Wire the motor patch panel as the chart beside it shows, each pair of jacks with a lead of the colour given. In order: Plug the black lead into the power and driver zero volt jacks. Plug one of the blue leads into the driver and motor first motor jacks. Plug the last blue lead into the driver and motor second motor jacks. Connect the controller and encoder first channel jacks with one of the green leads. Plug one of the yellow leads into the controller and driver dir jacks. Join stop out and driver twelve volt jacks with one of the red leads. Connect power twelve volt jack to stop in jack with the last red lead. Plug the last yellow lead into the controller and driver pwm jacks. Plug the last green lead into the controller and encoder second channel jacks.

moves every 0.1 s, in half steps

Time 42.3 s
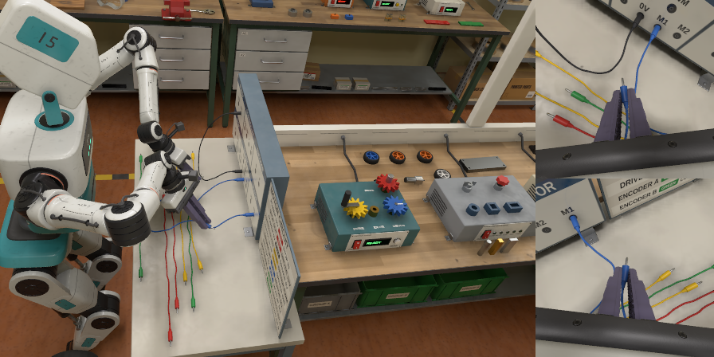C543 R491776483555583495466517408011e449700413 L478784538556582512564466432011e424686589

R539484583507466496500 L556494482492536488500e493516541
R539482583507464496500 L554494482492536488500e492516542
R539486583507464496500 L554494482492534488500e493520541
R539494575506466495500 L557496485492534488500e496524538
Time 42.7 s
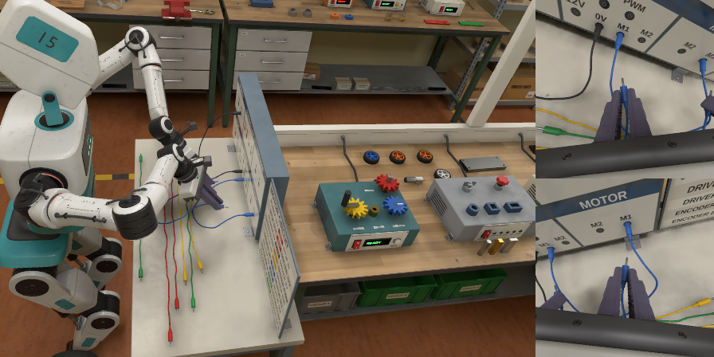C543 R500773501556582513492522403011e452701419 L490783533563577491541457419011e422690597

R542504564506466495500 L561498488492534488500e499538543
R547520546507470496500 L565502497493530490500e501550544
R548532530505474497500 L566506503494526492500e503552538
R538532515504480498500 L554506505495518494500e506546526
